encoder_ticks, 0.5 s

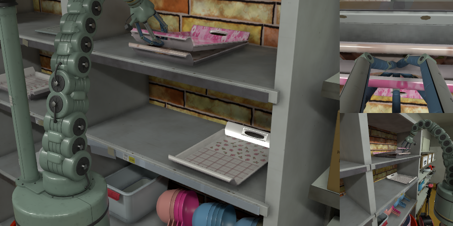R joints -10 6 -2 8 -7 32 -26, 570 63 1647, 59 -8 -80, 67 60 44, 0, tips 0 -9 191, 10 -3 191, 4 6 192, -1 2 190, -7 -2 192. Torso joints 401. Camera -682 -1023 2009, 71 60 -37, 64 -77 -1
1938,2115,2021,2139,1965,2410,1750,0,0,-9,191,10,-3,191,4,6,192,-1,2,190,-7,-2,192,401

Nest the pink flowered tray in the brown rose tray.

1940,2120,2024,2123,1964,2424,1743,10,0,-15,190,16,-5,191,8,10,192,-5,8,190,-13,-4,192,401
